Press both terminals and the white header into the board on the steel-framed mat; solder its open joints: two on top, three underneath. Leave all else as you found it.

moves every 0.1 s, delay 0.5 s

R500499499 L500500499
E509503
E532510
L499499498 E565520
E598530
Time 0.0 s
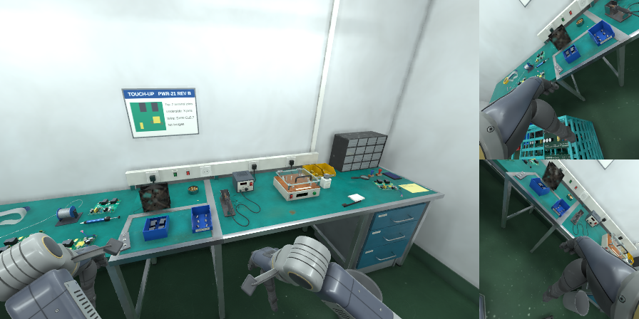C522 R514625335500600500460500592096t515488623i521606624m504606625r487607622l472604602e585619292 L410613329500600500540500408096t515512623i521394624m504394625r487393622l472396602e468611275 E476523

E623538
E635542
E633541
E617536
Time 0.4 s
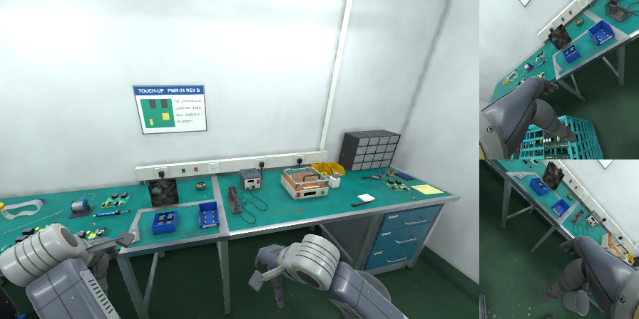C525 R526624332500600500471500596096t515488623i521606624m504606625r487607622l472604602e592618281 L422612338500600500529500404096t515512623i521394624m504394625r487393622l472396602e473610278 E483525

E588527
E552516
hold
hold
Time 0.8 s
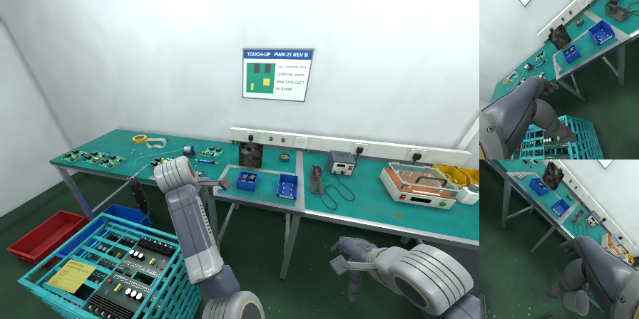C534 R576620304500600500525500597096t515488623i521606624m504606625r487607622l472604602e606614225 L491609362500600500475500403096t515512623i521394624m504394625r487393622l472396602e503607284 E514535

hold
hold
hold
hold
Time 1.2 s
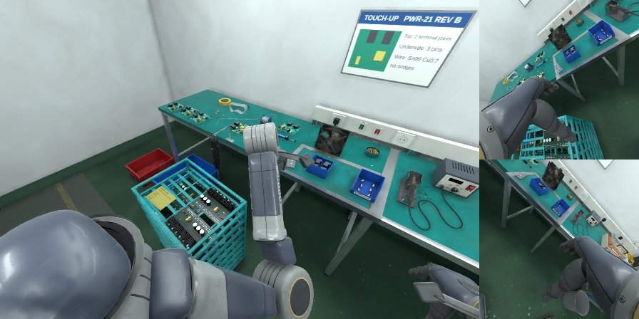C540 R594619278500600500553500585096t515488623i521606624m504606625r487607622l472604602e599613194 L530607359500600500447500415096t515512623i521394624m504394625r487393622l472396602e519605281 E531540

hold
L499498501
L498496504502500499500
L496492508503499498500e497502508
L494488512504499497500e495503513
L493485515506499497500e494502516
R498500500 L492481518508498497500e492503518
